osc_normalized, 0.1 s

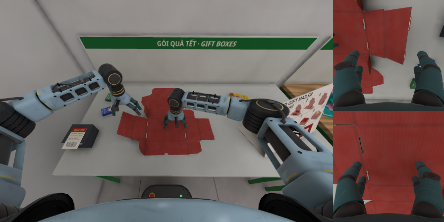R 477 -50 43, 0 -3 -100, -2 100 -3, 109, tips 19 -62 133, 19 63 133, -19 62 133, -19 -60 133. L 495 213 147, 0 0 -100, -2 100 0, 112, tips 19 66 131, 19 -66 131, -19 -66 131, -19 66 131. Base. Head 0 52. Camera 130 2 617, 61 0 -79, 0 -100 0

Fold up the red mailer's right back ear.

[0.068, -0.141, 0.007, -0.037, 0.002, -0.001, -0.99, 0.000, 0.000, 0.000, 0.000, 0.000, 0.000, 0.000, 0.010, 0.001, 0.000, 0.000, 0.000, -0.025, -0.171, -0.042, 0.000, 0.000, 0.000, -1.00, 0.000, 0.000, 0.000, 0.000, 0.000, 0.000, 0.000, 0.000, 0.000, 0.000, 0.000, 0.000, 0.000, 0.000, 0.000, 0.000, 0.000]
